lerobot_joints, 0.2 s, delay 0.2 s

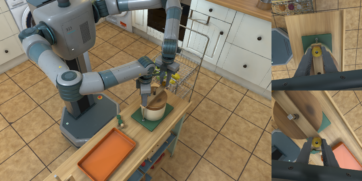R joints 94 15 -97 88 94 -84 -149, 628 -11 209, 0 0 -100, 67 -74 0, 28. L joints 106 32 -115 97 -79 72 152, 632 177 209, 0 0 -100, 100 3 0, 29. Torso joints 722. Base. Camera 1048 -582 1090, -43 51 -75, 77 64 0
{"right_j1.pos": 93.7, "right_j2.pos": 15.5, "right_j3.pos": -96.6, "right_j4.pos": 88.4, "right_j5.pos": 93.5, "right_j6.pos": -84.4, "right_j7.pos": -149.4, "right_grip.pos": 22, "left_j1.pos": 105.7, "left_j2.pos": 32.0, "left_j3.pos": -115.0, "left_j4.pos": 97.1, "left_j5.pos": -78.6, "left_j6.pos": 72.1, "left_j7.pos": 152.3, "left_grip.pos": 23, "t1.pos": 722.4, "forward.pos": 0.0, "left.pos": 0.0, "turn_left.pos": 0.0}

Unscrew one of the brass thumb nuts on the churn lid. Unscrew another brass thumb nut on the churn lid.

{"right_j1.pos": 93.6, "right_j2.pos": 15.5, "right_j3.pos": -96.4, "right_j4.pos": 88.4, "right_j5.pos": 93.6, "right_j6.pos": -84.6, "right_j7.pos": -154.1, "right_grip.pos": 0, "left_j1.pos": 105.8, "left_j2.pos": 31.9, "left_j3.pos": -115.3, "left_j4.pos": 97.0, "left_j5.pos": -78.3, "left_j6.pos": 71.9, "left_j7.pos": 157.0, "left_grip.pos": 0, "t1.pos": 722.2, "forward.pos": 0.1, "left.pos": -0.1, "turn_left.pos": 0.0}
